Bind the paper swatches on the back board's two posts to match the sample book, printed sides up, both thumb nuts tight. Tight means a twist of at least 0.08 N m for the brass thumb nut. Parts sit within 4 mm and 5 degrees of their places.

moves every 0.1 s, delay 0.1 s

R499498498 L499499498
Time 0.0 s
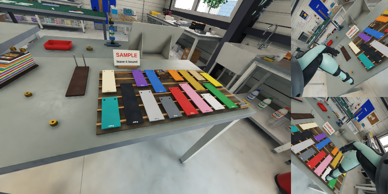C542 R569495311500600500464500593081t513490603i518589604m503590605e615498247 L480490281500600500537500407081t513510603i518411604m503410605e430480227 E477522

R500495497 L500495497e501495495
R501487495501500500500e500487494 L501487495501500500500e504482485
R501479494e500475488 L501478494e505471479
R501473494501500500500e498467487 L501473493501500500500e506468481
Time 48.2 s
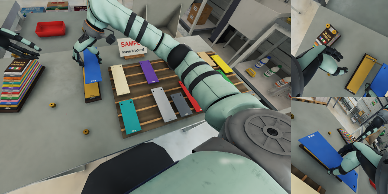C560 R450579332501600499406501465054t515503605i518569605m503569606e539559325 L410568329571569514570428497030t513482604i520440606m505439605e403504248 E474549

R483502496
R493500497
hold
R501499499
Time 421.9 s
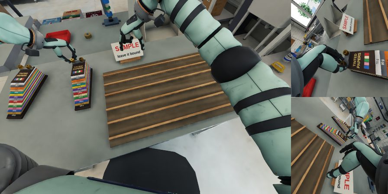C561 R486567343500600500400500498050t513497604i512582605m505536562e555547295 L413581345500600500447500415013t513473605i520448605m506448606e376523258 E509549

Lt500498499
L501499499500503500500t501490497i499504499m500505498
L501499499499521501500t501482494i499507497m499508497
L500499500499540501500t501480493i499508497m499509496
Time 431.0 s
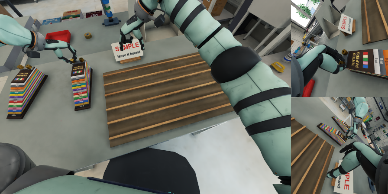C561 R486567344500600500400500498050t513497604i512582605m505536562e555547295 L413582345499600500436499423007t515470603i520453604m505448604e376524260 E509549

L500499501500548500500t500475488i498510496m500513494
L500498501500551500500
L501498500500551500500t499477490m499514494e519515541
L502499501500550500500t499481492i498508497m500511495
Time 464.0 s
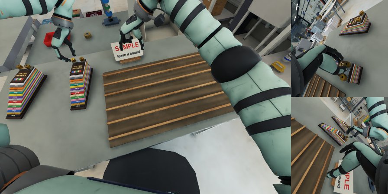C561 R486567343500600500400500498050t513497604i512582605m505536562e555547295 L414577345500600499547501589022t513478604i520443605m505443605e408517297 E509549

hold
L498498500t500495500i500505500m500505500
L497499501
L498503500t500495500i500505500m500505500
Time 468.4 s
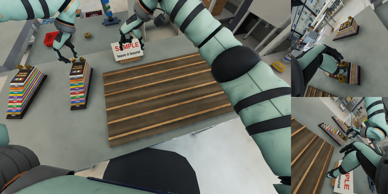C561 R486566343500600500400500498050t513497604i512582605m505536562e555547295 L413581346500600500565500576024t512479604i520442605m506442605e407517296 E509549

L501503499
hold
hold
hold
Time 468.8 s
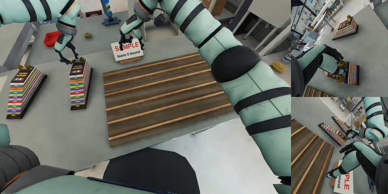C561 R486567343500600500400500498050t513497604i512582605m505536562e555547295 L413582347500600500565500576024t512479604i520442605m506442605e407518297 E509549

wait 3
Lt500495500i500504500m500504500
hold
Lt500495500i500504500m500505500
Lt500496500i500505500m500505500
Lt500501500m500505500
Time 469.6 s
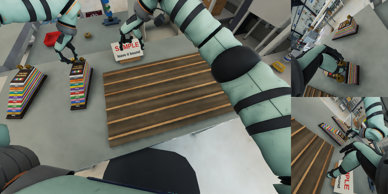C561 R486567343500600500400500498050t513497604i512582605m505536562e555547295 L413582347500600500565500576016t512475605i520446605m506446605e407518297 E509549

Lt500499500i501500500m499500500
Lt502483495i499506498m499506497
Lt504469485i498513494m499512493
Lt505462478i497517492m499517490
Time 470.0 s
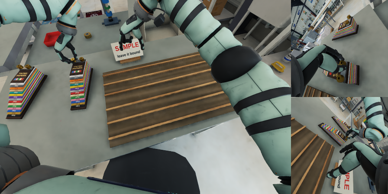C561 R486567343500600500400500498050t513497604i512582605m505536562e555547295 L413582347500600500565500576010t513472604i520450605m505450604e407518297 E509549

Lt505466480m499516491
Lt504466481i496518492m499518491
Lt502467482
Lt500469483i497516493m497516491
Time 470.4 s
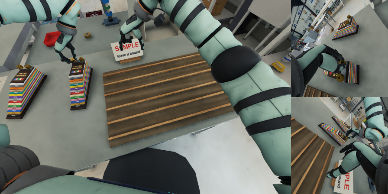C561 R486567343500600500400500498050t513497604i512582605m505536562e554547295 L413582347500600500565500576008t516471604i518450605m506450605e407518297 E509549

Lt500471485i500515494m500515492
Lt501472486i500514494m501514493
Lt499476489i499512495m501513494
hold
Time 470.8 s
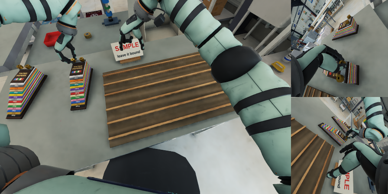C561 R486567343500600500400500498050t513497604i512582605m505536562e555547295 L413582346500600500565500576009t515471604i519450605m506449605e407518297 E509549

Lt497483493i499508497m499510495
Lt497482493
L501498499500504500500t497479491i499509496m498511494
L501498498500511500500t498477490i499510496m499512494
L501498498500516500500t497479491m500511495
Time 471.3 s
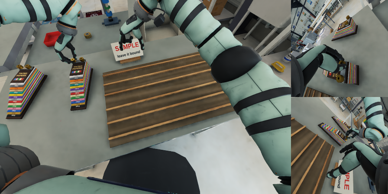C561 R486567343500600500400500498050t513497604i512582605m505536562e555547295 L413582346500600500571500571008t515471604i520451604m505450604e407517296 E509549

L502498498500518500500i498509497
L501498498500513500500t497476489i498510496m500513494e496502498
L501498498501506500500t496474487i497512495m499514493
Lt495473487
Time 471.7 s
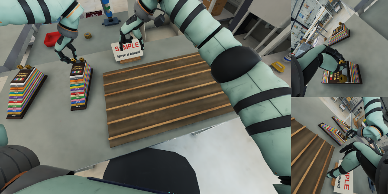C561 R486567343500600500400500498050t513497604i512582605m505536562e554547295 L413583347500600500583500556007t517470604i521451604m504450605e405517295 E509549

Lt495474488i497511496
L501498499500500500500t495475488i498509496m501515492
L501498498
Lt495478490i498508497m503514493
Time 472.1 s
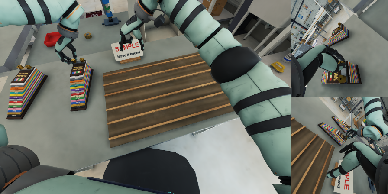C561 R486567343500600500400500498050t513497604i512582605m505536562e555547295 L413583347500600500583500556005t515469603i520453604m501450605e405517295 E509549

Lt495482492i499505498
Lt494486494i499503499m504512494
L500498499500503500500t494484493i499504499m500511495
L501498499500507500500t494481491m499512494
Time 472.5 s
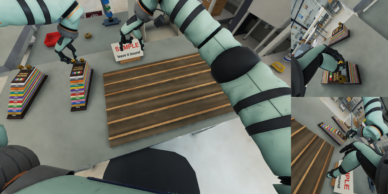C561 R486567343500600500400500498050t513497604i512582605m505536562e555547295 L413583347500600500584500555007t514470604i520453604m506448605e404517295 E509549

L501498499500509500500
L500498499500509500500t494482492i499505498m499514493
L500498499501507500500t494480491i499506497m499516492
hold
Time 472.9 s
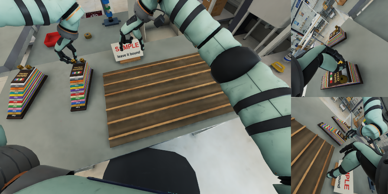C561 R486567343500600500400500498050t513497604i512582605m505536562e554547295 L413583347500600500589500545007t514470604i519453604m504448605e403516294 E509549

Lt494478490m500516492
Lt494477489i499506498m501517491
L501498498t494476489
L502498496500501500500t495478489m504518490
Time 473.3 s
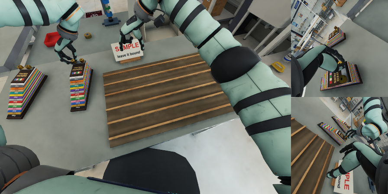C561 R486567343500600500400500498050t513497604i512582605m505536562e555547295 L413583347500600500590500544003t513468603i519456603m500449605e403516293 E509549

L502497494500502500500i499502499
L502497495500504500500t494481490i499500500m504516491
L502498497500505500500t493482491i500499500m503516492
L501498498500504500500t493483492m503516492
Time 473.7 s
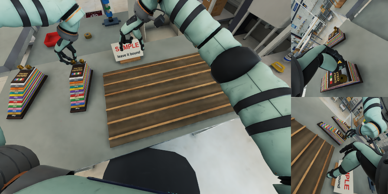C561 R486567343500600500400500498050t513497604i512582605m505536562e555547295 L414583346500600500592500540004t513467603i519456603m503446605e402516292 E509549

Lt492483492i500501500
Lt492482491m502517491
Lt495485493i499506498m498518492
Lt508493498i499502499m499505499
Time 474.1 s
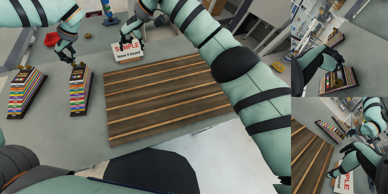C561 R486567343500600500400500498050t513497604i512582605m505536562e555547295 L414583346500600500593500538000t505460600i519457603m506453603e402516292 E509549

L501497499t508510505i501494503m500498503
L501494500m500498502
L500491501
L500488501
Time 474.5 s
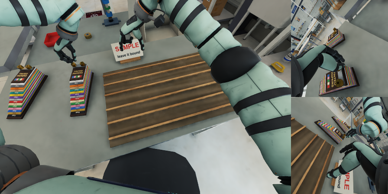C561 R486567343500600500400500498050t513497604i512582605m505536562e554547295 L414581346500600500593500538003t512468604i520453605m505452605e402515292 E509549

L501488499
hold
hold
L500498499
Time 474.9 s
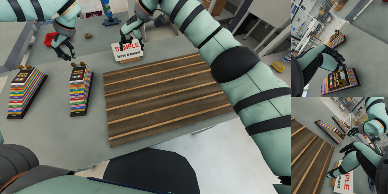C561 R486567343500600500400500498050t513497604i512582605m505536562e554547295 L414578346500600500593500538006t513470605i520452605m505451605e402514292 E509549

hold
hold
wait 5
L500498498
hold
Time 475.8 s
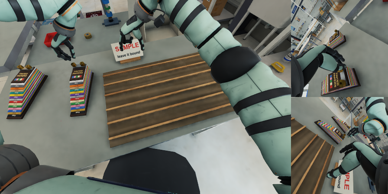C561 R486567343500600500400500498050t513497604i512582605m505536562e554547295 L413578346500600500593500538006t513470605i520452605m505451605e402514291 E509549

hold
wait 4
L500491498t500505500i500495500m500495500
L497482497t500510500i500489500m500490500
L488472493t500515500i500485500m500485500
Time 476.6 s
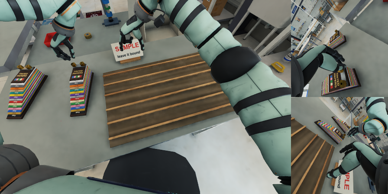C561 R486567343500600500400500498050t513497604i512582605m505536562e555547295 L413577346500600500593500538008t513471605i520451605m506450605e402513291 E509549

L480466489t500518500i500483500m500483500
L476464488i500487500m500487500
L476466488
L481473490
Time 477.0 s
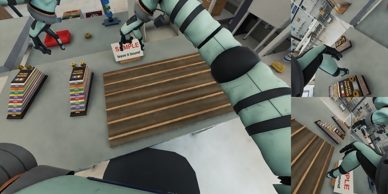C561 R486567343500600500400500498050t513497604i512582605m505536562e555547295 L405564343501600500593499538044t513489605i520432606m506432605e398506283 E509549

L488482493
L495490496
hold
L501498499
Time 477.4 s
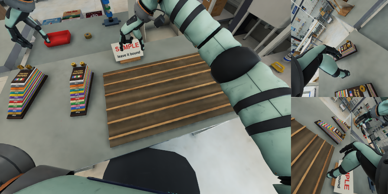C561 R486567344500600500400500498050t513497604i512582605m505536562e555547295 L399556340501600500593499538050t513492605i520429606m506429605e396503279 E509549

hold
hold
hold
hold
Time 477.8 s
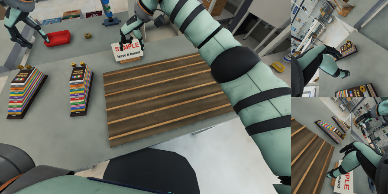C561 R486567343500600500400500498050t513497604i512582605m505536562e555547295 L399556340500600500593500538050t513492605i520429606m506429605e396503279 E509549

hold
hold
hold
hold
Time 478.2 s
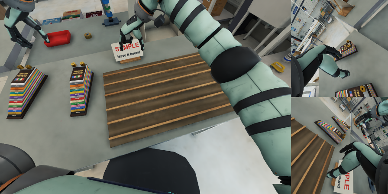C561 R486567343500600500400500498050t513497604i512582605m505536562e555547295 L399556340500600500593500538050t513492605i520429606m506429605e396503279 E509549

done
